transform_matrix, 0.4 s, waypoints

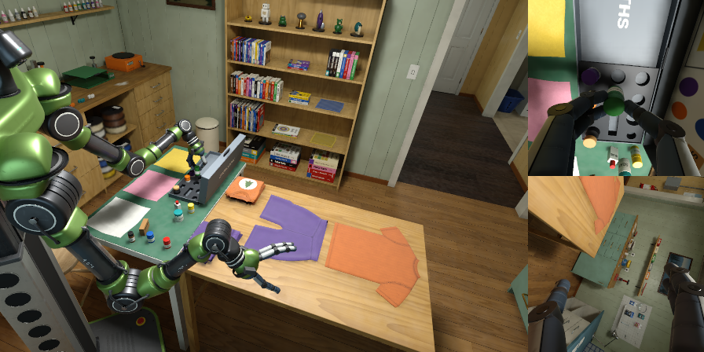R 624 -415 1121, 91 -27 -31, 38 26 89, 126, tips 0 -75 146, 12 74 147, -12 74 147. L 602 495 913, -1 0 -100, 71 -70 0, 20, tips 0 18 145, 12 -19 147, -12 -19 146. Base. Camera 274 -916 1895, 38 72 -58, 90 -43 6
right matrix: 0.158 0.382 0.911 0.624 0.929 0.256 -0.268 -0.415 -0.335 0.888 -0.314 1.121; gripper: 0.126; thumb: 0.000 -0.075 0.146; index: 0.012 0.074 0.147; middle: -0.012 0.074 0.147
left matrix: 0.705 0.709 -0.006 0.602 0.709 -0.705 -0.001 0.495 -0.005 -0.004 -1.000 0.913; gripper: 0.020; thumb: 0.000 0.018 0.145; index: 0.012 -0.019 0.147; middle: -0.012 -0.019 0.146
base: 0.000 0.000 0.000

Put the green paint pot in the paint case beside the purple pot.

right matrix: 0.158 0.381 0.911 0.624 0.929 0.255 -0.268 -0.416 -0.334 0.889 -0.314 1.121
left matrix: 0.705 0.710 -0.001 0.620 0.710 -0.705 0.004 0.506 0.002 -0.003 -1.000 0.897; gripper: 0.005; thumb: 0.000 0.009 0.142; index: 0.012 -0.009 0.144; middle: -0.012 -0.012 0.143
